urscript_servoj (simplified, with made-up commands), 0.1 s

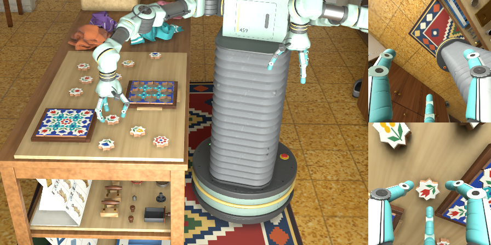R joints 95 36 -117 37 -97 94 -133, 635 -444 50, 1 0 -100, 22 -98 0, 73, tips 0 -45 146, 39 22 146, -38 22 146. L joints 108 43 -85 114 -115 125 -60, 425 190 224, 0 0 -100, 0 -100 0, 142, tips 0 82 147, 71 -41 147, -71 -41 147. Torso joints 267. Base. Camera 2071 231 1018, -81 -22 -54, -27 96 1
right: servoj([1.6665, 0.6212, -2.0360, 0.6433, -1.6866, 1.6466, -2.3163])
right: rq_move(124)
right: set_thumb([0.000, -0.045, 0.146])
right: set_index([0.039, 0.022, 0.146])
right: set_middle([-0.038, 0.022, 0.146])
left: servoj([1.8824, 0.7463, -1.4760, 1.9846, -2.0042, 2.1822, -1.0549])
left: rq_move(0)
left: set_thumb([0.000, 0.082, 0.147])
left: set_index([0.071, -0.041, 0.147])
left: set_middle([-0.071, -0.041, 0.147])
set_torso([0.267])
set_base([0.000, 0.000, 0.0000])

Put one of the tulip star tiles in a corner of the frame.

right: servoj([1.6478, 0.6241, -2.0331, 0.6463, -1.6856, 1.6306, -2.3086])
right: rq_move(140)
right: set_thumb([0.000, -0.040, 0.146])
right: set_index([0.035, 0.020, 0.146])
right: set_middle([-0.034, 0.020, 0.146])
set_base([0.000, 0.000, 0.0001])
